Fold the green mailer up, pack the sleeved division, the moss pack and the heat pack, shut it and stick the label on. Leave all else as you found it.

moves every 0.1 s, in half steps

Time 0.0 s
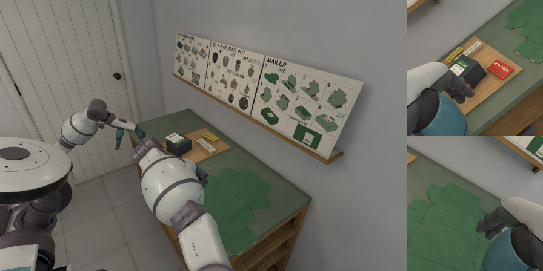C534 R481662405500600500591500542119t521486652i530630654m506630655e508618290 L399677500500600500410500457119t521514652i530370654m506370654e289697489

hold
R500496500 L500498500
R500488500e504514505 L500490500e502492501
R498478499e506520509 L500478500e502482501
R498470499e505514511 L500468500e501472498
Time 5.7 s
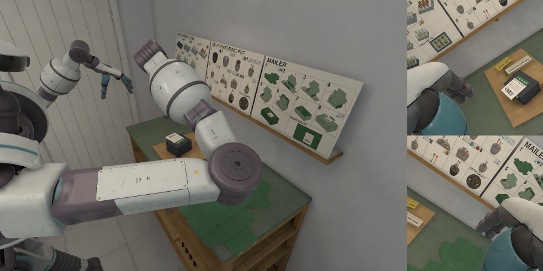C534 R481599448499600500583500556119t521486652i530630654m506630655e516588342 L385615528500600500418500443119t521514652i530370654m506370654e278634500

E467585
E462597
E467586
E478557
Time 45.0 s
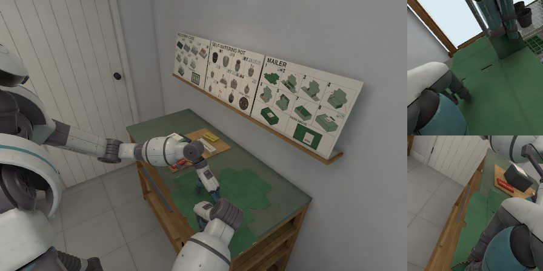C534 R500703388498600505456494590000t521545653i526563654m509554587e459676272 L505712432501600500430501572086t521516650i522374654m509445593e381674477

hold
R512496508m500500496
R529484521
R547478535m500500496
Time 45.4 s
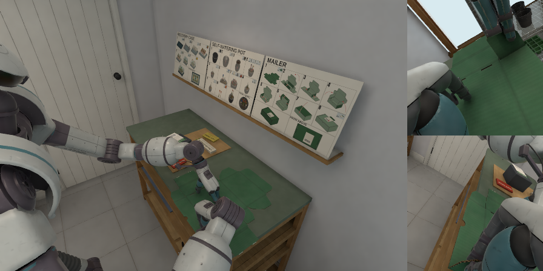C534 R501701389497600505456494590000t523545654i526562654m509554582e461676274 L505712432501600500430501572086t521516650i521374654m509445593e381674477

R558484542 Li502514503
R562498544i500494497m500501498
R558512542
R552524538
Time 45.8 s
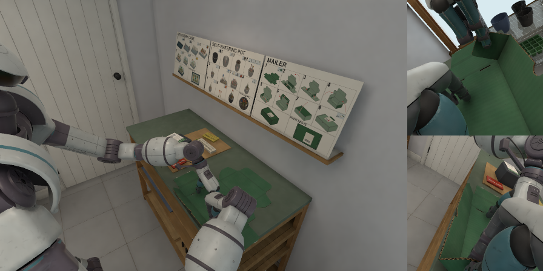C534 R512698397497600505456494589000t522544654i526561654m509555579e468675284 L506712433502600500430501571085t521515650i520374653m509445593e381674477

R544532531 Li504513503
R533532523
R521526516
R513520509 Li504514504
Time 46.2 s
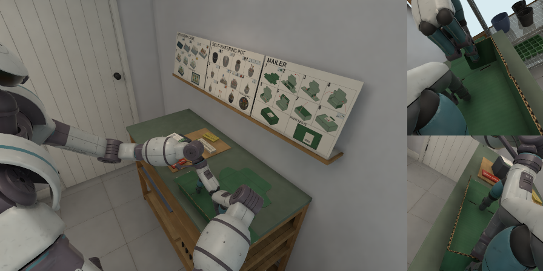C534 R518702402497600505456494589000t522544654i526561654m509555579e471675290 L506712433502600500430501571085t522515650i521374653m509445593e381674477

hold
hold
Li504513503
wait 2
Li504513503
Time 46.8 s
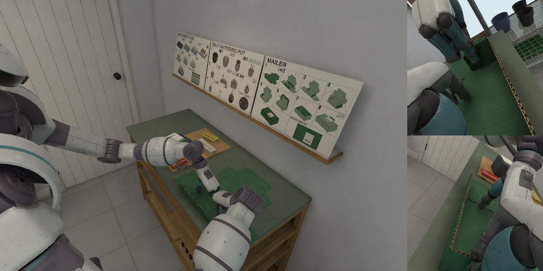C534 R518703402497600505456494590000t522544654i526562654m509556579e471675291 L506712433502600500429501571085t522515650i521374654m509445593e381674477

hold
hold
Rt503517495i501495498m500501499
Li504514503
Lt499493501
hold
Li505514504
Li505515504
Li505514504
hold
hold
Li504514503
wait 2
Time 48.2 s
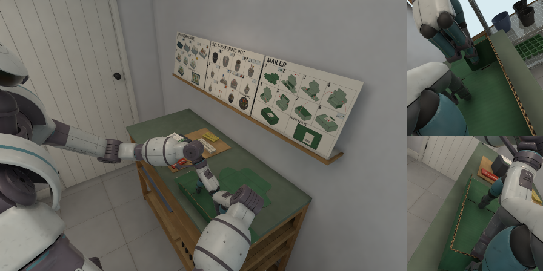C534 R518703402497600505456494590000t522545654i526562654m509556578e471675291 L506712433502600500429501571085t522515650i522374654m509445593e381674477

Li503514503
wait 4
R508494503t502510497i500497499
R516478505502502501500t500501500i500500501
R536462507508504503500t499500500i500501500e514494516 Lt498493502
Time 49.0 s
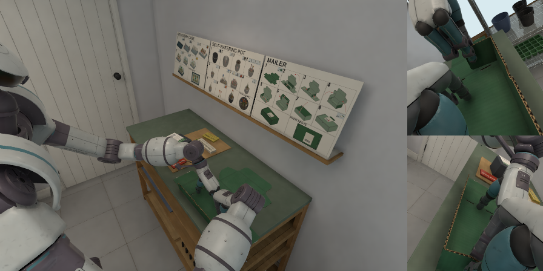C534 R520700402497600506457493590000t523543654i525563655m509556578e472675291 L506712433502600500429501571085t522515650i522374653m509445593e381674477

R558454509514504504500t498500500i500501500
R582468503519508507500t499500499
R599490497524510511500t500497499i499507501m500499506 Li503514504
R607510504524510511500t500494500i499511501m500498509 Lt498492501
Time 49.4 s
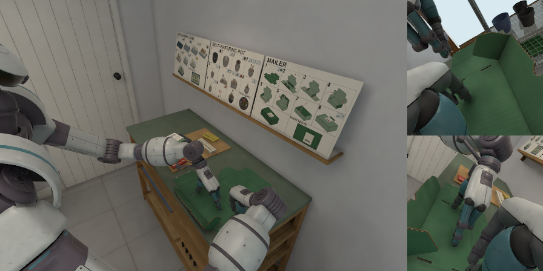C534 R536694403492597521462478590000t522542653i525567655m509555582e476673295 L506712433502600500429502571085t521515650i522375654m509445593e381674477

R599528521519510507500t500491500i498513500m500499510 Li503513503
R577540535509506504500t500490500i498512500m500500507
R555550540504504500500t500489500i498511500m500500505 Li503512503
R530554531t500489500i499511500m500500503 Li503513503
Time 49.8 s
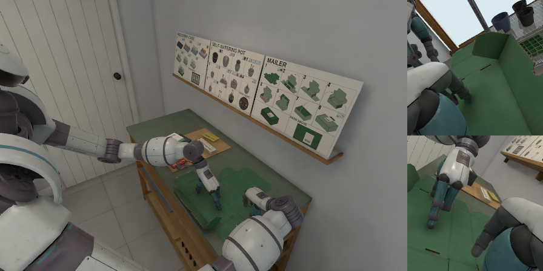C534 R550701410489595528466470589017t521530653i523582655m509554591e480672307 L506712433501600500429501571085t522515650i522374654m509445593e381674477

R511552519t500489500i499511500m500500502
R502540508t500489500i499511500
R501528506t500488500i499511500m500500501
R501516503i499509500
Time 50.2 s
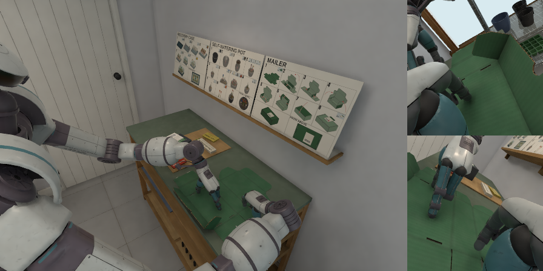C534 R550708412490595528467470589036t522518653i522596655m509554593e479673310 L506712433502600500429501571085t521515650i522374654m509445593e381674477

hold
R502510501t500495500
Rt500494500
hold
R498508506t500493500
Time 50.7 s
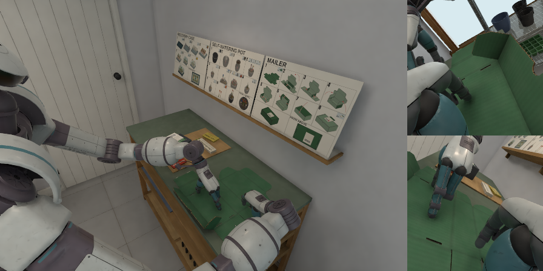C534 R550708412490596528466471590039t521517653i521599655m509554593e479673310 L506712433501600500429501571085t521515650i522374654m509445593e381674477

R493506515t500493500
R489506521t500493500
R489506521t501496500
R492500516
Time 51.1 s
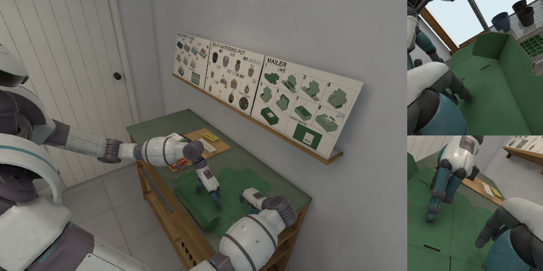C534 R548707415491596527466471590048t520508653i521599655m509554593e479673311 L506712433502600500429501571085t521515650i522374654m509445593e381674477

R496490509t502502500
R497476508t502504500
R495460511t503506501
R489454521t503508501
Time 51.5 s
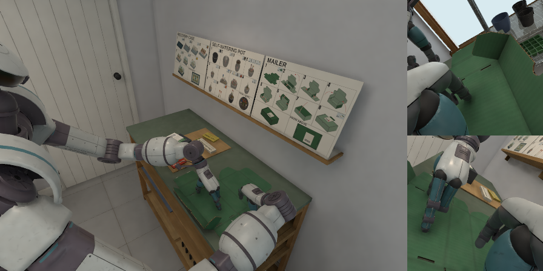C534 R547701417491596528466471590051t520506653i521599655m509554593e479673311 L506712433502600500429501571085t521515650i522375654m509445593e381674477

R482456531t504510501
R485462524502500504500t503512500
R497468508507500504500t504514500
R517484478513500506500t503513500
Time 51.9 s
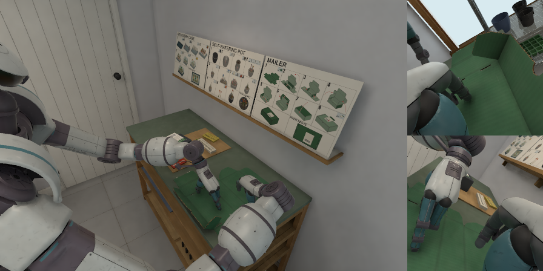C534 R544693420490595530466469589040t523516653i521599655m509554593e480672312 L506712433501600500429501571085t521515650i522374654m509445593e381674477

R538502448516500508500t501505500
R546532437520500510500t499498500
R539560447522500510500t498497500
R522572469521500509500t498498500
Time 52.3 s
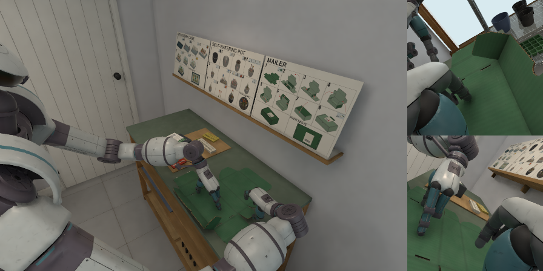C534 R552699409484589543469454583040t522517653i521599655m509554593e479673309 L506712433502600500429501571085t521515650i522374654m509445593e381674477

R510562488513500506500t499500500
R506538499505500503500
R503518502
R503506502500500500500
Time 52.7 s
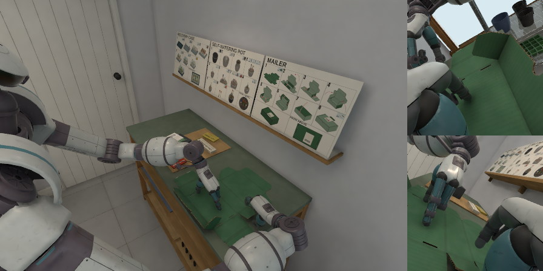C534 R552705408482586547470450581040t521517653i521599655m509554593e477675310 L506712433502600500429501571085t521515650i522374654m509445593e381674477

hold
hold
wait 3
R485498526498500499500
R468492550496500500500
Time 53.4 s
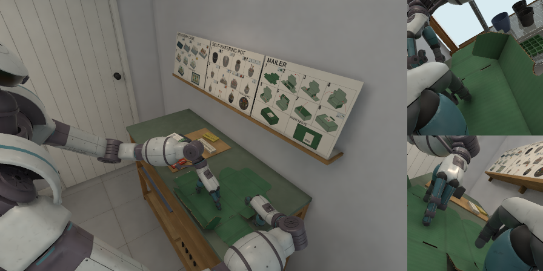C534 R551705409483587547469450581040t521517653i521599655m509554593e477675311 L506712433502600500429501571085t521515650i522375654m509445593e381674477

R455484566492500497500
R458478566486500496500
R461476565481500493500
R461480565479500491500
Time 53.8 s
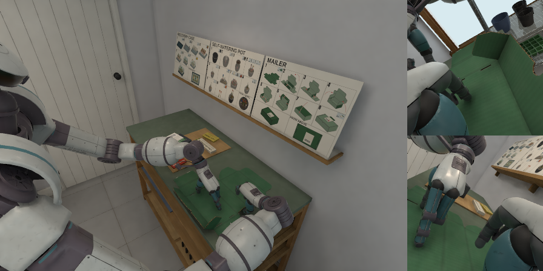C534 R542701422486591538468459585041t521515653i521599655m509554593e475677314 L506712433502600500429501571084t521515650i522375654m509445593e381674477

R461496565481500493500
R461512561486500496500t500502500
R471528548492500497500
R480534535496500500500t500503500
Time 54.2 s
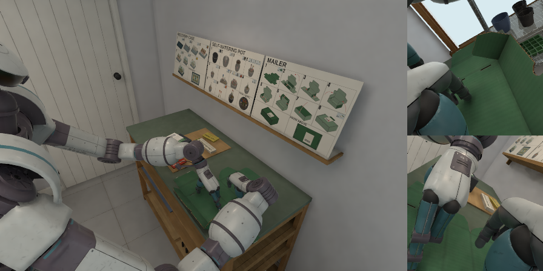C534 R534702433490595528466470589041t521516653i521599655m509554593e475677319 L506712433501600500429501571084t521515650i522375654m509445593e381674477

R490532520
R495524511 Lt499494501
hold
Rt501501500
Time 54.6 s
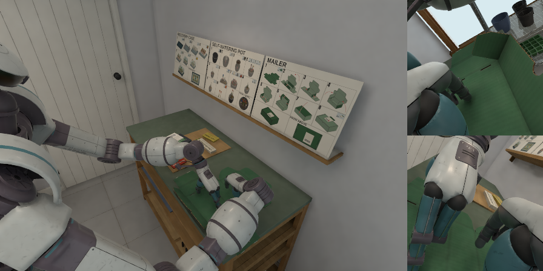C534 R533706436490596527466471589039t521517653i521599655m509554593e474678321 L506712433502600500429501571084t521515650i522375654m509445593e381674477

hold
hold
R514488493t501502500i500498500
R525468483t500505500i500495500
R540458471
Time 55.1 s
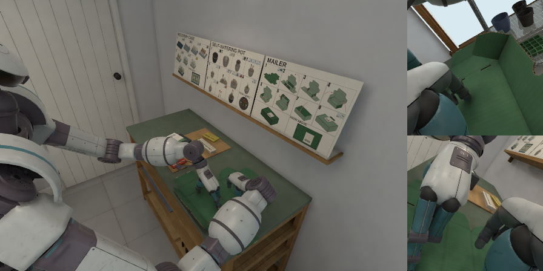C534 R536701434490596527466471589034t522520653i521596655m509554593e476677320 L506712433502600500429501571084t521515650i522375654m509445593e381674477

R545468467t499504500i500494500
R550486466498498499500t500504500i501494500
R548498466494496498500i501494500
R537510472486494496500t501504500i501493500
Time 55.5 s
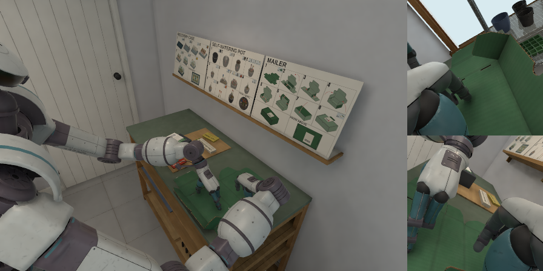C534 R545698426490596525464473589027t521524653i522589655m509554593e481672318 L506712433502600500429501571084t521515650i522375654m509445593e381674477

R527516477479490491500t500504500i500494500 Li502513503
R516520482476488489500t500504500i500494500
R513520484476488489500t500504500i501494500
R506518490481490493500t500504500i501493500
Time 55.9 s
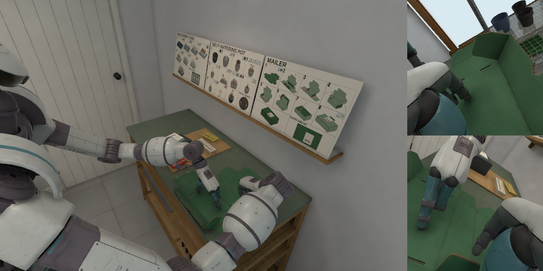C534 R547701422496599509456490589018t522529653i523582655m509554593e486667319 L506712433502600500430501571084t521515650i521375654m509445593e381674477

R505512496487492494500t500504500i501494500 Li503513503
Rt500505500i501494500
R503504499t500505500i501494500
Rt500505500i501494500
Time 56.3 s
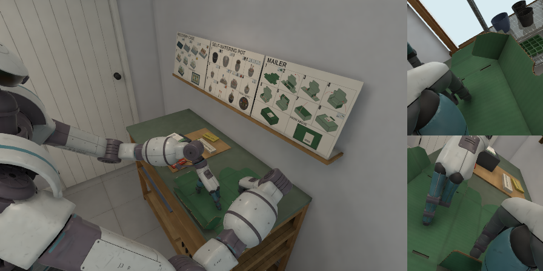C534 R548702421498600505453494588009t522535653i524574655m509554593e488665320 L506712433501600500430501571084t521515650i522375654m509445593e381674477

R503504499499500502500t499505500i500494500
Rt499505500i500494500
Rt500505500i501494500
Rt501505500i501495500
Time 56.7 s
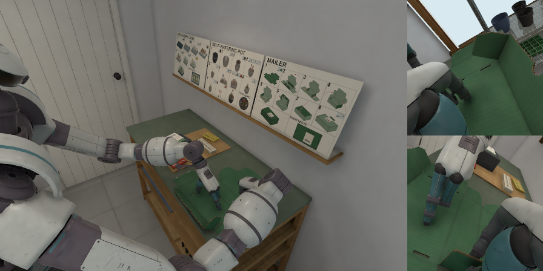C534 R548702421498600505453494588001t521540653i525568656m509554593e488665320 L506712433502600500430501571084t521515650i522375654m509445593e381674477

Rt500505500
Rt500505500
Rt500505500
Rt500503499i500497499
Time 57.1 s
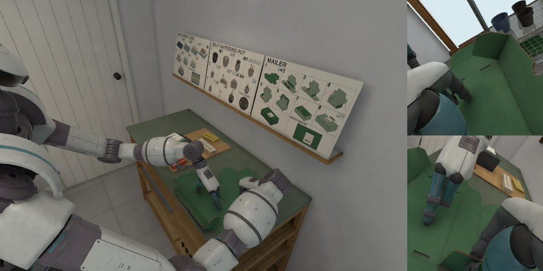C534 R548702421498600505453494588000t522545654i525566655m509554593e488665320 L506712433502600500430501571084t521515650i522375654m509445593e381674477

Rt500506497i501491497m500500497
Rt501510496i502486495m500499496
R503504502t501512496
Rm500500496
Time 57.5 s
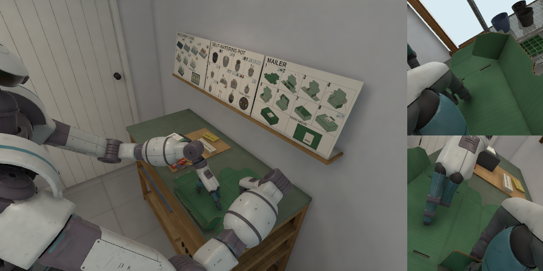C534 R548702421498600505453494588000t521545653i525563655m509554589e488665320 L506712433502600500430501571084t521515650i522375654m509445593e381674477

Rm500500496
R500502500m500500496
R483492489503500495500m500500496
R463480476506500490500 Li503513503
